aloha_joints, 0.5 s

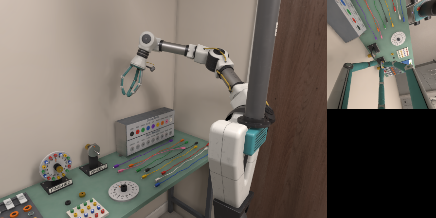R joints 128 34 -116 66 -48 80 85, 651 -108 457, 19 35 -92, -56 81 20, 20, tips 0 -22 200, 11 7 200, -11 7 200. Torso joints 401. Base. Camera -193 619 716, 61 -74 -29, -77 -64 2
[2.229, 0.599, -2.020, 1.153, -0.845, 1.393, 1.476, 0.11, 0.000, -0.022, 0.200, 0.011, 0.007, 0.200, -0.011, 0.007, 0.200, 0.401, 0.000, 0.000, 0.000]

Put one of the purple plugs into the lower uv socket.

[1.931, 0.720, -1.904, 1.304, -0.911, 0.975, 1.086, 0.11, 0.000, -0.022, 0.199, 0.011, 0.007, 0.199, -0.011, 0.007, 0.199, 0.401, 0.000, 0.000, 0.000]
